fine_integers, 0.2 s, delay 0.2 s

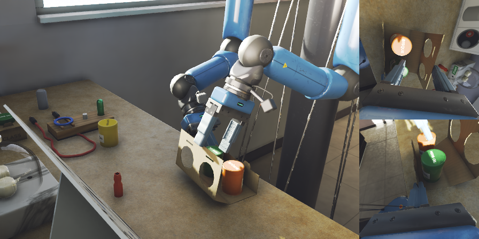R 406 68 20, 7 78 -62, 100 -9 0, 0. L 486 147 115, 44 -4 -90, 89 -8 44, 70. Base. Camera 961 672 499, -53 -74 -42, -82 58 2
40606,6843,2025,-17704,-16123,-8611,48,48615,14691,11454,20414,18689,4348,7018,0,0,0

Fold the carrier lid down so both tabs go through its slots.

40604,6866,1904,-17713,-16093,-8606,0,43110,15114,11255,21426,19646,2860,7004,-6,-7,-1
